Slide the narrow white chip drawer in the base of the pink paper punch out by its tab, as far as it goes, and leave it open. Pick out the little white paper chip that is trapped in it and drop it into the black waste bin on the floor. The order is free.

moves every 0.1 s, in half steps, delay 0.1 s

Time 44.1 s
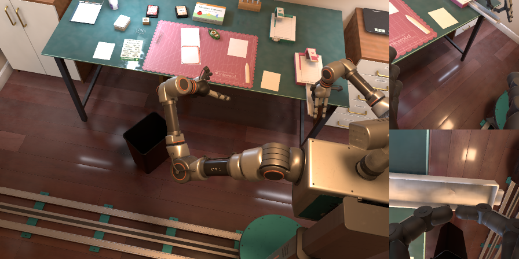C558 R670831504500600500505500400002t500489629i523597634m500509630r477602630e722774439 L539783482574553542555489417126t500576645i523426647m500426647r477426647e507801391

hold
hold
R502510501500498500500t500494500m500506500
R504520500500496500500t500493500m500507500
R506524501500494500500
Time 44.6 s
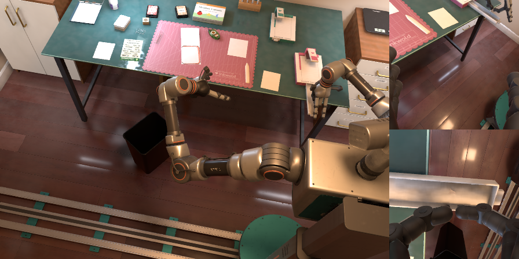C558 R670833504500600500506500400007t500487629i523596635m500511630r477602630e722775439 L539783482574553542555489417126t500576645i523426647m500426647r477426647e507801391

R505524503
R503522502500496500500
R503518499500496500500m500501500
R502514501
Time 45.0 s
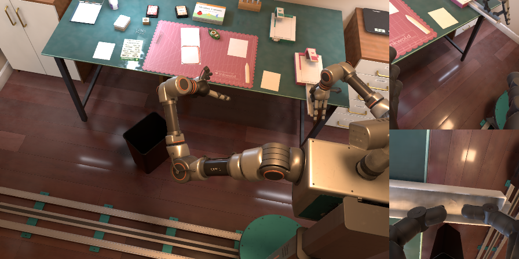C558 R671838504500600500509500400016t500483628i523596635m500516630r477602630e722777438 L539783482574553542555489417126t500576645i523426647m500426647r477426647e507801391

R502514501
R500514500
R500512500
R499508497
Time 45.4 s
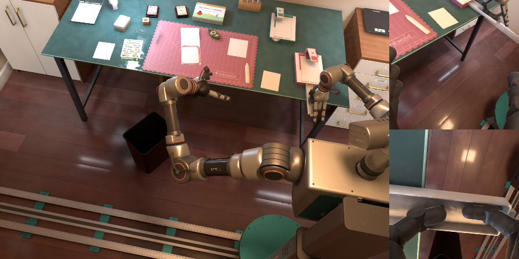C558 R671841504500600500510500400017t500482629i523596635m500516630r477602630e721778438 L539783482574553542555489417126t500576645i523426647m500426647r477426647e507801391

R500504496
Rt500499501m500501501
hold
hold
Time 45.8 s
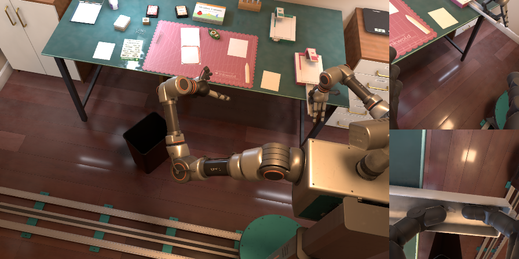C558 R671841504500600500510500400016t500482628i523596635m500516630r477602630e721778438 L539783482574553542555489417126t500576645i523426647m500426647r477426647e507801391

Rt500505501i500507494m500496501
R501504498
Rm500496500
Rt500504500m500495500
Rm500495500
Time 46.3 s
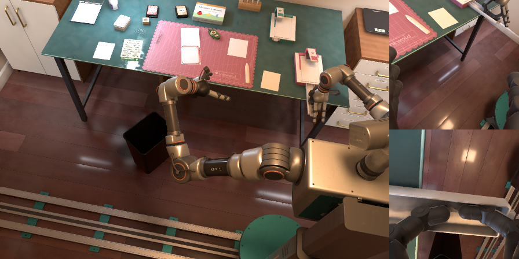C558 R671841504500600500510500400007t500487629i523601631m500512630r477602630e722778438 L539783482574553542555489417126t500576645i523426647m500426647r477426647e507801391

Rt500503500
Rt500503501m500496501
Rt500503501m500496501
Rt500503501
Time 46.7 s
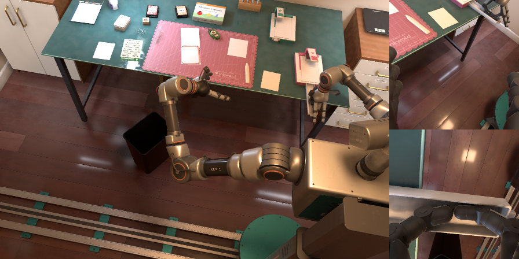C558 R671841504500600500510500400000t500490629i523601631m500506630r477602630e722778438 L539783482574553542555489417126t500576645i523426647m500426647r477426647e507801391

Rt500504500
Rt500501499i500501499m500497499
Rt500503498i500499501m500494497r500498502
Ri500495504m500493496r500493506
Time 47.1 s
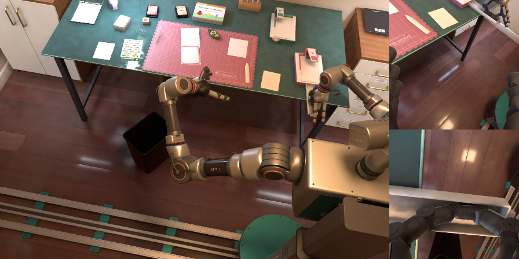C558 R671841504500600500510500400000t500491629i523600631m500505630r477602630e722778438 L539783482574553542555489417126t500576645i523426647m500426647r477426647e507801391

Rt500503498i500492506r500492507
Ri500493506r500492506
Ri500493505r500493505
Ri500493504r500495504
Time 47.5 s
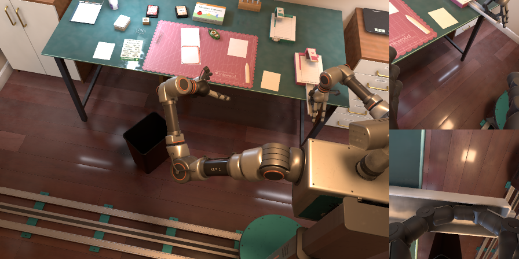C558 R671841504500600500510500400000t500492628i523593637m500505630r477592638e722778438 L539783482574553542555489417126t500576645i523426647m500426647r477426647e507801391

Ri500494504r500494504
R500502500500510500500i500494504
R500502500500522500500i500494504r500497502
R498502499500528500500i500496502r500498501
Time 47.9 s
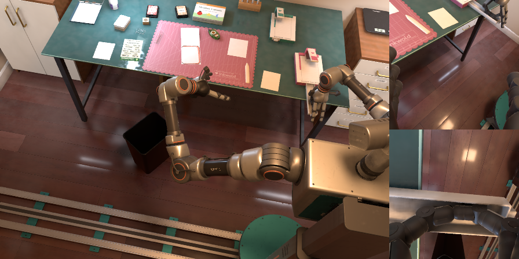C558 R671841504500600500502500400000t500492628i523585642m500505630r477587641e722778438 L539783482574553542555489417126t500576645i523426647m500426647r477426647e507801391

R498502499500532500500i500499500r500498501
R497502501500534500500
R497502501500534500500i500498501r500498501
R497502501500534500500i500497501r500498501
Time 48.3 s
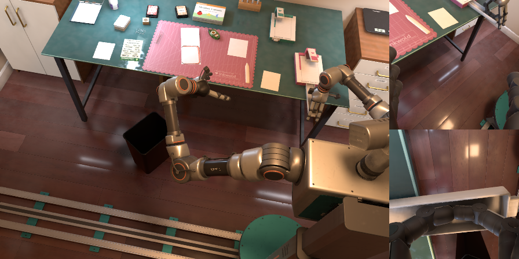C558 R671841504500600500477500403000t500492628i523583643m500505630r477585642e721779437 L539783482574553542555489417126t500576645i523426647m500426647r477426647e507801391

R497502501498532499500r500498501
R498500499500520500500i500497501r500498501
R500498500i500497501r500498501
R500494500r500498501
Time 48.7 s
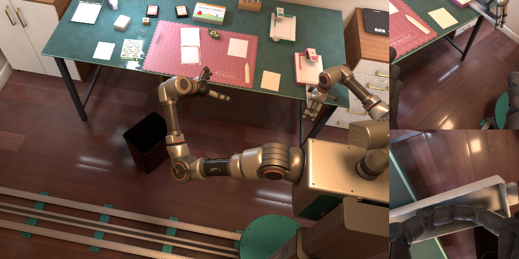C558 R670841504500600500462500407000t500492628i523579644m500505630r477583643e721779437 L539783482574553542555489417126t500576645i523426647m500426647r477426647e507801391

R500492500
R500488500r500498501
R500486500
R500486500
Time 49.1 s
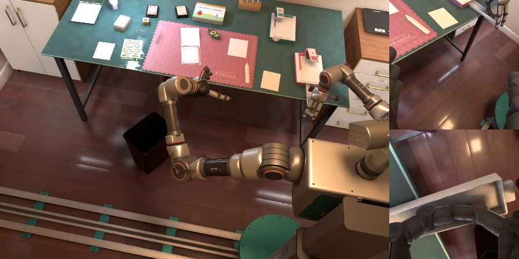C558 R670838504500600501462501407000t500492628i523578645m500505630r477581644e721778438 L539783482574553542555489417126t500576645i523426647m500426647r477426647e507801391

R500488500
R500490500
R500492500t500502499i500499501m500496498r500499500
Rt500501500i500505498m500498499r500502498
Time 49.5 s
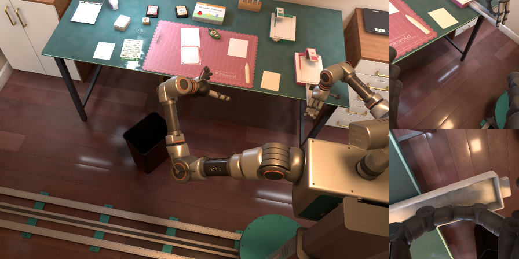C558 R671836504500600500462500407000t500492628i523578645m500505630r477580645e722777438 L539783482574553542555489417126t500576645i523426647m500426647r477426647e507801391

Rt500500499i500508496r500506497
Ri500509495r500508496
Ri500508496r500507496
Ri500506497r500504497
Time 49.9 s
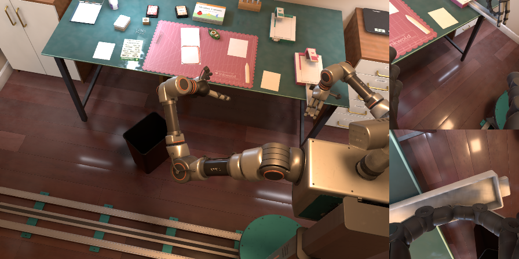C558 R671836504500600500462500407000t500490628i523587641m500505630r477587641e722777438 L539783482574553542555489417126t500576645i523426647m500426647r477426647e507801391

R496500500500490500500t500501500r500503498
R494502499500478500500i500501499
R492504498500472500500i500501499r500502499e493506501
R491506500500472500500
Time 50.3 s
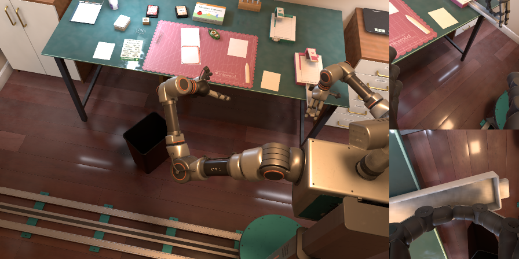C558 R669836504500600500475500403000t500490629i523590639m500505630r477590639e721777438 L539783482574553542555489417126t500576645i523426647m500426647r477426647e507801391

R494510499500474500500
R498512499500478500500
R500514500498488499500
R500514500
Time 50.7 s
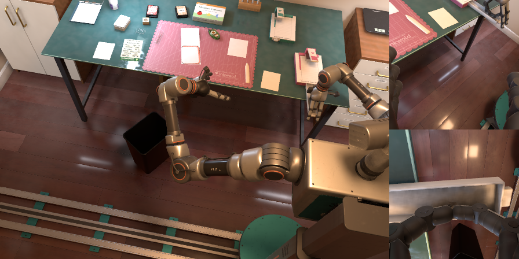C558 R669839503500600500491500400000t500490629i523591638m500505630r477591638e720778438 L539783482574553542555489417126t500576645i523426647m500426647r477426647e507801391

R498512499
R500510500
R502506501502506501500
R502502501502512501500
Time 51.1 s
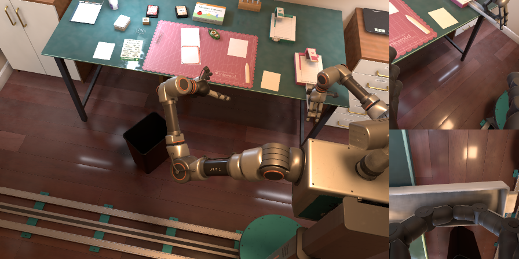C558 R668841503500600500489500401000t500490628i523591638m500505630r477591638e719779438 L539783482574553542555489417126t500576645i523426647m500426647r477426647e507801391

R504502500500520500500t500503498i500499500m500495497r500499500
R506502501500528500500t500504498i500495503m500494497r500496503
R508502502500530500500i500493504r500493504
R508500502500530500500r500493504
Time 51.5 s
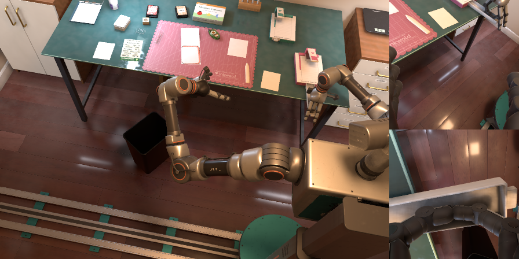C558 R670841504500600500471500404000t500491628i523587640m500504630r477588640e720779438 L539783482574553542555489417126t500576645i523426647m500426647r477426647e507801391

R505498503500520500500i500493504
R502494501i500494503r500495502
R500488500500496500500i500495503r500495502
R498484499500492500500i500496502r500495502
